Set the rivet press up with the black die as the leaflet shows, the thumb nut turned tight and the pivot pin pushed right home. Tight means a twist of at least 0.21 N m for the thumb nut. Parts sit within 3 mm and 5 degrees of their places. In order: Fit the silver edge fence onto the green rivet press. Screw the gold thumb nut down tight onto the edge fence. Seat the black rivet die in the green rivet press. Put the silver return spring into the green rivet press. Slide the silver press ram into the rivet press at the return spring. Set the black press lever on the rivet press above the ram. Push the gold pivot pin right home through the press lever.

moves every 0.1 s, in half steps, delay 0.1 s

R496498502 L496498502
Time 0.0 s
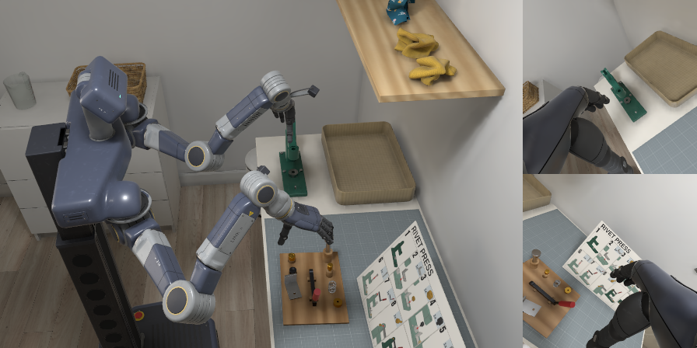C541 R520742464500600500598500518096t515488623i521606624m504606625r487607622l472604602e451738415 L516733569511599492492493401096t515512623i521394624m504394625r487393622l472396602e451732538

R496492502 L496494502
R498480502e502482502 L498482502e502480502
R498470502e502470500 L498470504e502468500
R496470502e500472500 L496470504e500470500
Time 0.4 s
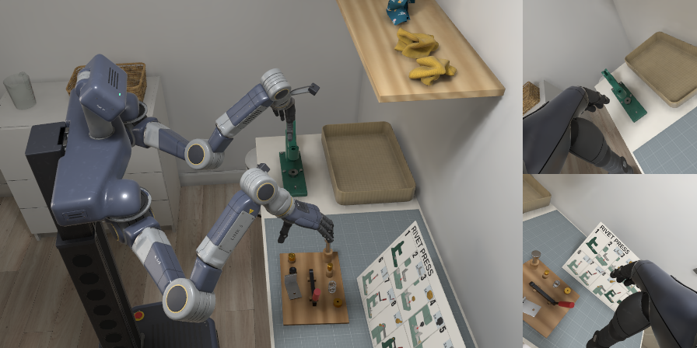C541 R520738464500600500598500519096t515488623i521606624m504606625r487607622l472604602e451734415 L517729569511599492492493401096t515512623i521394624m504394625r487393622l472396602e451728538

R496482502e500484500 L496484502
Re500496500
Re502502502 Le502498504
hold
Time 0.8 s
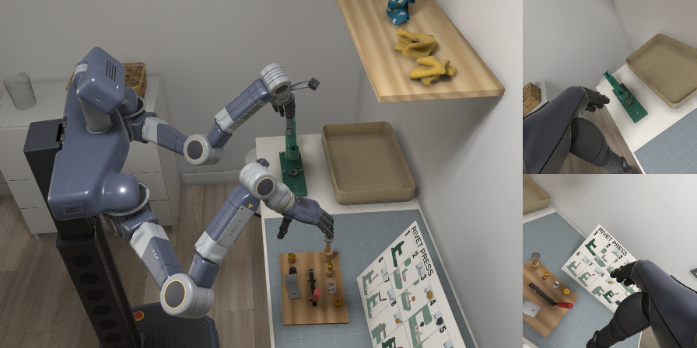C541 R520737464500600500598500518096t515488623i521606624m504606625r487607622l472604602e451733415 L517727569511599492492493401096t515512623i521394624m504394625r487393622l472396602e451726538

hold
hold
B501503499
B503511498
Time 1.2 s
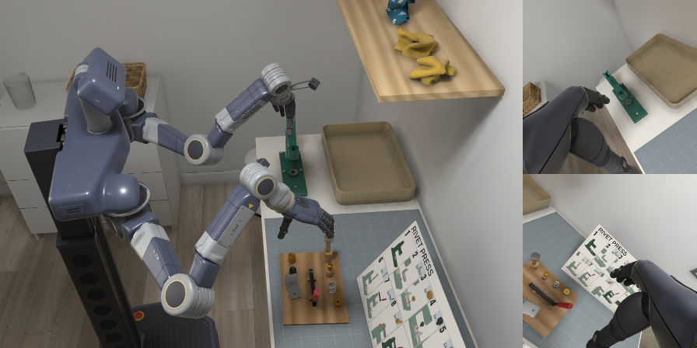C541 R520736464500600500598500518096t515488623i521606624m504606625r487607622l472604602e451733415 L517727569511599492492493401096t515512623i521394624m504394625r487393622l472396602e451726538

B506521495
B509531493
B512539491
B514547490
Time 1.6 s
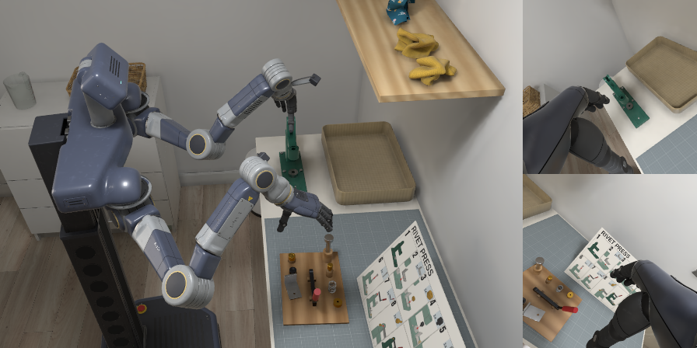C541 R520736475500600500599500516096t515488623i521606624m504606625r487607622l472604602e451732427 L519727580511599492490493401096t515512623i521394624m504394625r487393622l472396602e453726550

B516553488
B518558486
B519561486
B519563486
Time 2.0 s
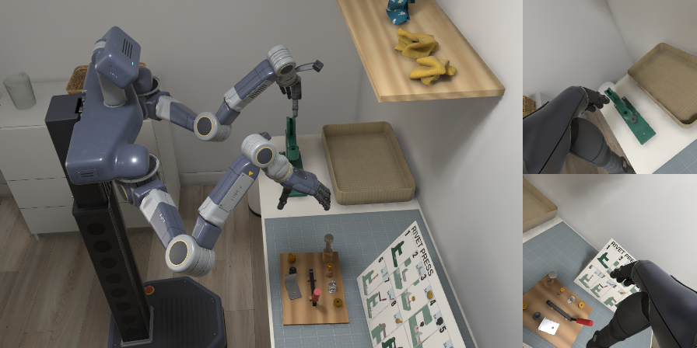C541 R521736495500600500599500512096t515488623i521606624m504606625r487607622l472604602e450732450 L524727600510599491486493401096t515512623i521394624m504394625r487393622l472396602e457726573

B519563485
B519562485
B518559487
B516555488
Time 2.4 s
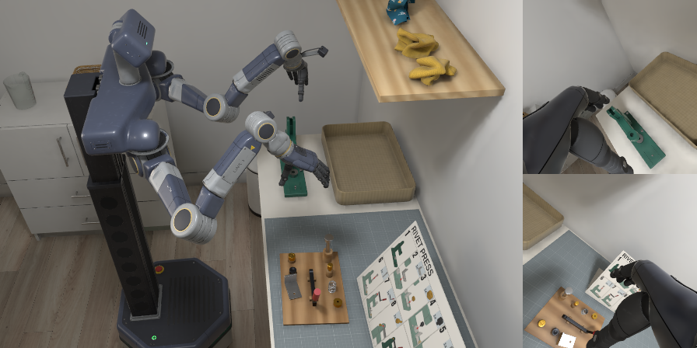C541 R523736518500600500600500508096t515488623i521606624m504606625r487607622l472604602e450733475 L531727623510599491482492402096t515512623i521394624m504394625r487393622l472396602e462726598

B515550489
B513543490
B510534492
B507525494
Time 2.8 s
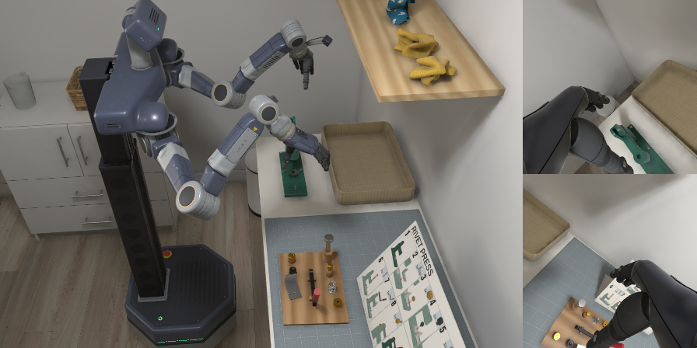C541 R525736534500600500600500505096t515488623i521606624m504606625r487607622l472604602e450733493 L536727638510599490479492403096t515512623i521394624m504394625r487393622l472396602e466726615

B505516496
hold
hold
hold
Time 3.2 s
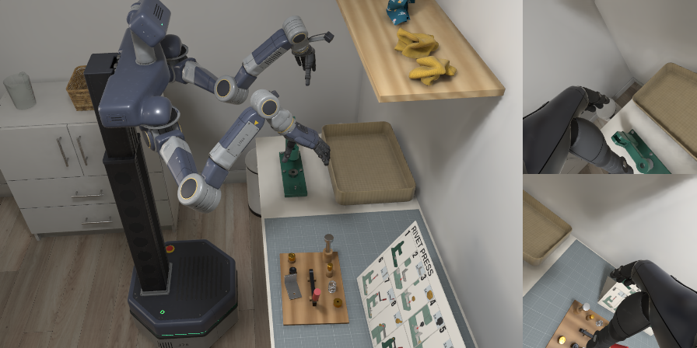C541 R526736537500600500600500504096t515488623i521606624m504606625r487607622l472604602e450733497 L537727641510599490478492403096t515512623i521394624m504394625r487393622l472396602e467726619

hold
hold
L497500510
hold
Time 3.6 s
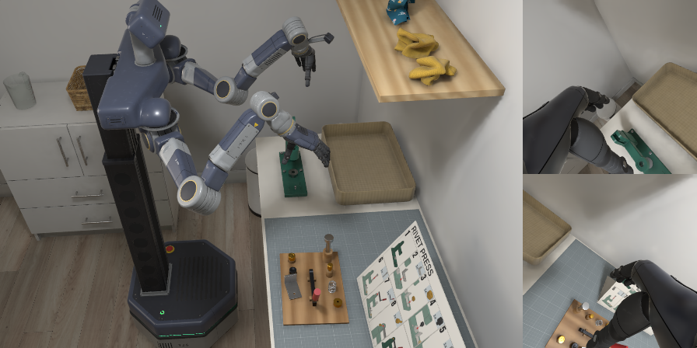C541 R526736536500600500600500504096t515488623i521606624m504606625r487607622l472604602e450732497 L537727641510599490478493403096t515512623i521394624m504394625r487393622l472396602e468726619

hold
hold
hold
hold
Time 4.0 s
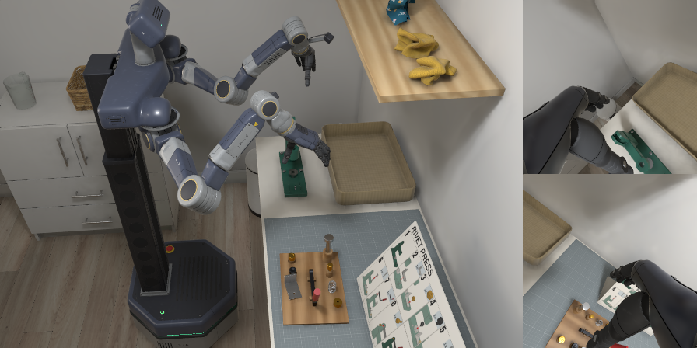C541 R526736536500600500600500504096t515488623i521606624m504606625r487607622l472604602e450733497 L537727640510599490478493403096t515512623i521394624m504394625r487393622l472396602e467726619

Rr500499500
Ri501500500m501500500r500480501l501492504
Ri502500500m502500500r501448487l503463506
Ri502500500r502438457l507439486
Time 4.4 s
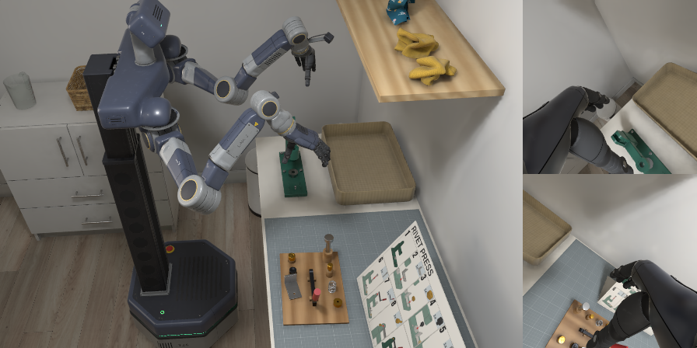C541 R526736536500600500600500504096t515488623i522605624m505606625r488580621l473590608e450733497 L537727641510599490478493403096t515512623i521394624m504394625r487393622l472396602e467726619

Rr502460447l506448460
Rl504475456
Rr501499488l500497475
Rr500500498l501500492
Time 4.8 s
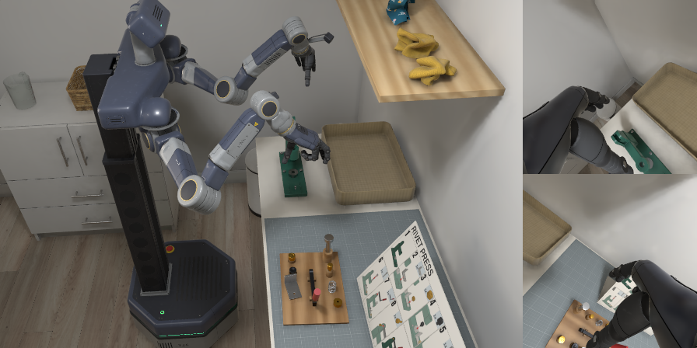C541 R526736536500600500600500504096t515488623i523606624m506606625r490540569l478539565e450733497 L537727641510599490478493403096t515512623i521394624m504394625r487393622l472396602e467726619

R496500502t500504501i500493501m500496500r500500497l500500495 L498502506
R491510491502502498500t500512501i500485501m500488500l500500496 L500508526500492500500e502496502
R485520477504506494500i501486501m500488500 L505518550500486500500e502494502
R484528469511510491500t500513500i501489500m500488500 L508526573500478500500e504492506
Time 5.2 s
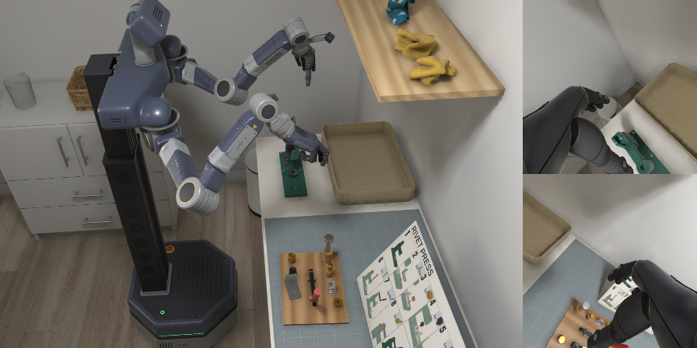C541 R524739534502600502600498502081t515498624i523592626m506596625r490540566l478539560e447736496 L538729646510599491484492402096t515512623i521394624m504394625r487393622l472396602e468726619

R482534465515512489500t500512500i500489500m500488500 L509534589500472500500e507486510
R484538465515514487500t500513500i500489500m500488500 L506536599500470498500e517492519
R486536467515514487500t500513500i500489500m501488500 L502536602500470498500e526510532
R486536471517516487500t500511500i500488500m501488500 L498536604500470500500e532520542
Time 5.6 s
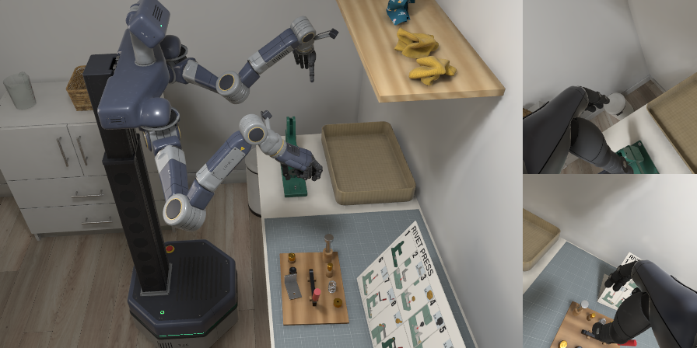C541 R522747526512598513599489491052t515513624i524578626m506581625r490540566l478539560e436750494 L540737666512599493505492400096t515512623i521394624m504394625r487393622l472396602e471725623

R488534471517516487500t500510500i500487500m500488500 L494536604502470500500e531520544
R488534473515516487500t500509500i500494500m500488500 L490534604502470500500e531518546
R488534473515518487500t500509500i500494500m500495500 L484532603500468500500e529514548
R489534475517518487500t500503500m500495500 L480530603500468500500
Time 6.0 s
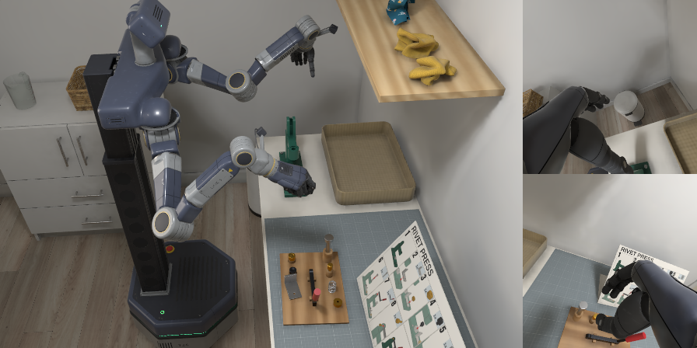C541 R520755520524594522595481477027t515525624i524567626m507567625r490540566l478539560e426764498 L538745689513599496529492405096t515512623i521394624m504394625r487393622l472396602e477729633

R491536475517518489500t500503500 L476530601500470500500
R491536477515518489500t500502499i500498499m500498499 L472528600500470500500
R491536477513520489500t501510498i499495498m500495498r500500498l501501498 L466528600500468500500e519508553
R493536480515520491500t500502500i500499500m500499500r500500499l501500500 L462526598500468500500
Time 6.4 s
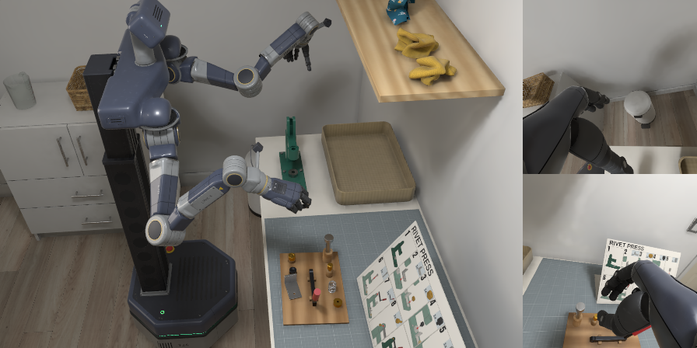C541 R519763514536589529589477461018t515530624i524562625m506564624r490540566l479539559e419776505 L532751711513599499551492414096t515512623i521394624m504394625r487393622l472396602e482732645

R493538480514520493500t500505499i500498500m500497500r500500499l500500499 L458524596502468498500
R493540480512522493500t499497501i500503501m500502501r500500501l500500501 L454524595502470500500
R493540482512522493500e479538543 L450522593500470500500
R493538484512522495500e481532543 L444522591500468500500
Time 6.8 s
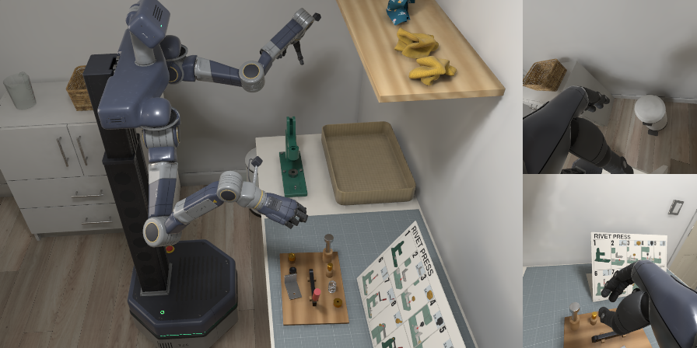C541 R519772510546583532580477445018t515531624i523563625m506564625r490540566l479539559e414786515 L523757732513599503569493428096t515512623i521394624m504394625r487393622l472396602e485734658

R491538483512522495500e487532545 L441520589500468500500
R491540483512522495500 L437518586500468500500
R493542484512524497500e500538558 L435518584500468500500
R491542485512524497500e508538569 L431516580500468500500
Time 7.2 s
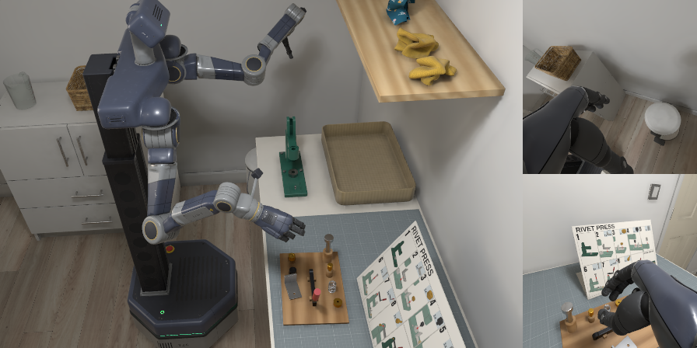C541 R518781506554578531568481430019t515530624i523564626m506564625r490540566l479539560e412794526 L510761751512599506585492448096t515512623i521394624m504394625r487393622l472396602e486735673

R491544487512524497500e509536575 L425514578500468500500
R489546485512524497500e510530573 L421514573502468500500
R485548487512524497500 L418512571502468500500
R481548487512524497500 L416510567500468500500e484494565
